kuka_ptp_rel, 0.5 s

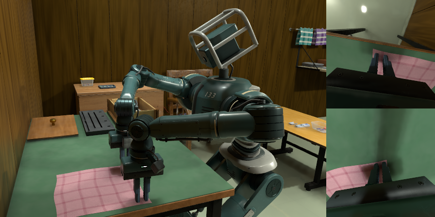R joints 109 -4 -110 73 -66 76 -18, 462 82 13, 1 0 -100, -100 2 -1, 10. L joints 117 56 -120 101 -77 79 -51, 464 297 13, 1 -1 -100, 100 -2 1, 14. Torso joints 218. Base. Camera 648 946 458, -34 -90 -26, -94 35 2

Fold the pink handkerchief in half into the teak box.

R: PTP_REL {A1 1.74, A2 1.40, A3 0.61, A4 7.94, A5 -0.25, A6 -1.78, A7 5.99}
R: GRIP(14.0)
L: PTP_REL {A1 1.86, A2 5.16, A3 -0.14, A4 8.06, A5 -1.90, A6 1.16, A7 3.49}
L: GRIP(14.3)
